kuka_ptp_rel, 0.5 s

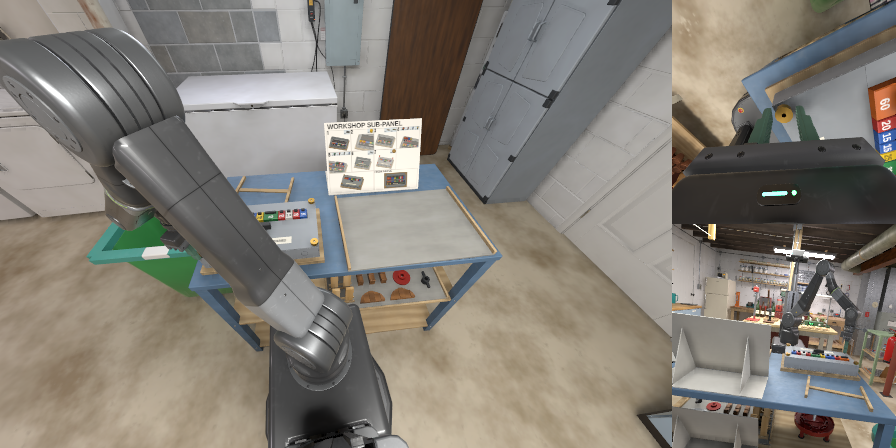R joints -53 35 94 0 51 167, 386 326 98, 0 0 -100, 92 -40 0, 33. Torso joints 457. Camera -91 -12 667, 66 -12 -74, -18 -98 0

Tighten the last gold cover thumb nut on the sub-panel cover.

PTP_REL {A1 -0.14, A2 -0.05, A3 0.18, A4 -0.42, A5 -0.16, A6 -49.86}
